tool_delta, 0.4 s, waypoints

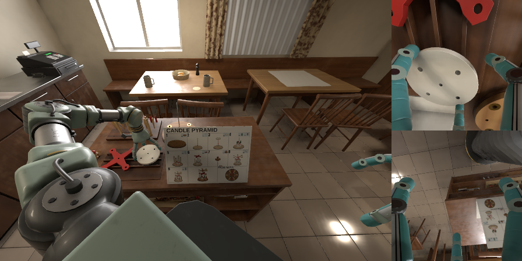R 391 278 97, 0 100 0, -80 0 60, 142, tips 0 -82 147, 71 41 147, -71 41 147. L -295 608 495, 5 99 -9, -53 10 84, 128, tips 0 60 149, 69 -32 147, -71 -33 147. Base. Head 37 42. Camera 669, 0 68 74, 100 0 0

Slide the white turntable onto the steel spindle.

R500500500500500500500 L460530461499496471486t500501500i480504504m520504505 B500500500
